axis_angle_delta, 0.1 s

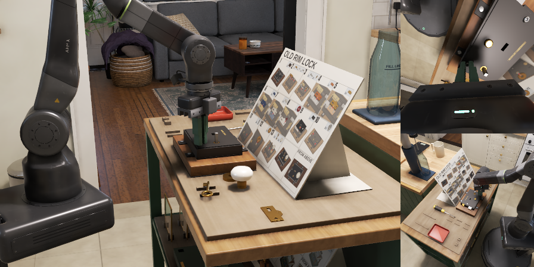R 366 -242 87, 0 0 -100, 99 16 0, 7. Base. Camera -429 -1302 542, 57 76 -31, 80 -61 -2

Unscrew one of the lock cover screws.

position: 0.0 0.0 -0.1; rotation: 0.00 0.00 1.00 25.5; gripper: 1.7
base: 0.0 0.0 0.0
